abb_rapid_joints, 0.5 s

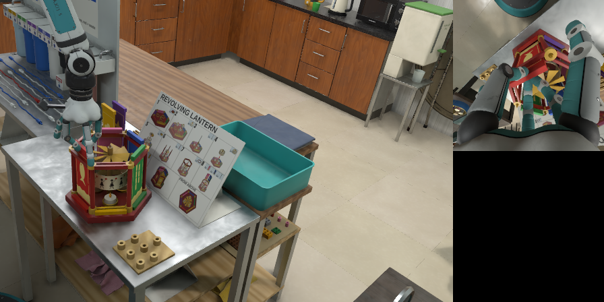R joints 32 26 134 -3 20 -27, 367 -195 1032, -1 -1 -100, 100 -5 -1, 7, tips 0 -14 146, 89 -29 145, 6 8 146, -7 7 146, -90 -29 145. Torso joints 883. Base. Camera -258 -1159 1715, 70 51 -50, 65 -75 14
MoveAbsJ [31.9,25.8,134.5,-2.5,19.6,-26.6], vmax, fine, tool0;
g_MoveTo 6.5;
Set_thumb [0.0,-13.7,146.2];
Set_index [89.0,-28.8,144.9];
Set_middle [6.0,8.1,145.7];
Set_ring [-6.6,7.4,145.8];
Set_little [-90.5,-29.0,145.0];
Set_torso [883.4];
Set_base [0.0,0.0,0.0];

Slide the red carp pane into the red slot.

MoveAbsJ [31.9,28.2,133.7,-3.2,18.2,-25.9], vmax, fine, tool0;
g_MoveTo 10.1;
Set_thumb [0.0,11.5,128.7];
Set_index [89.7,-28.7,145.0];
Set_middle [-1.9,-9.5,133.6];
Set_ring [3.7,-18.1,125.9];
Set_little [-90.2,-28.8,145.1];
